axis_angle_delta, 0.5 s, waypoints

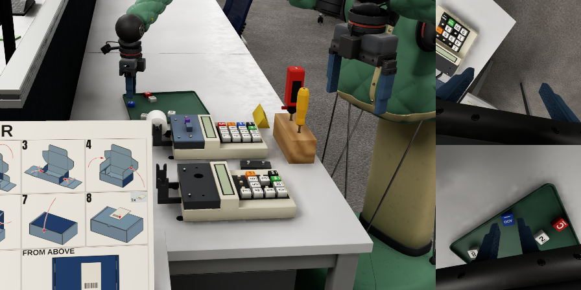R 724 -457 51, 0 0 -100, -62 -78 0, 30. L 716 464 354, 0 0 -100, 0 100 0, 110. Base. Camera 1479 1145 711, -51 -74 -43, -84 55 5

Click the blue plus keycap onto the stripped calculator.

right position: 0.0 0.2 -2.4; rotation: -0.43 -0.90 -0.03 0.2
left position: -0.1 0.1 0.0; rotation: -0.37 -0.93 0.03 0.1
base: 0.0 0.0 0.0
